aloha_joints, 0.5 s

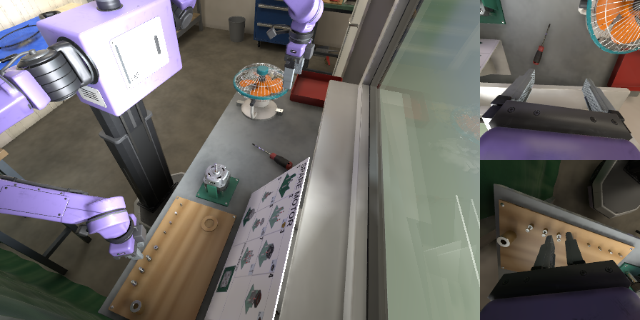R joints 102 95 51 119 -82 -79 12, 357 -420 71, 0 0 -100, -62 78 0, 24. L joints 151 1 2 93 17 -68 21, 536 236 311, 0 0 -100, 0 100 0, 94. Torso joints 827. Base. Camera 721 -513 755, -29 58 -76, 89 46 1
[2.629, 0.011, 0.036, 1.620, 0.293, -1.185, 0.368, 1.00, 1.774, 1.656, 0.899, 2.081, -1.436, -1.383, 0.207, 0.26, 0.827, 0.000, 0.000, 0.000]

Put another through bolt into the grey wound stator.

[2.629, 0.011, 0.036, 1.619, 0.293, -1.185, 0.368, 1.00, 1.761, 1.643, 0.876, 2.057, -1.465, -1.337, 0.190, 0.26, 0.827, 0.000, 0.000, 0.000]
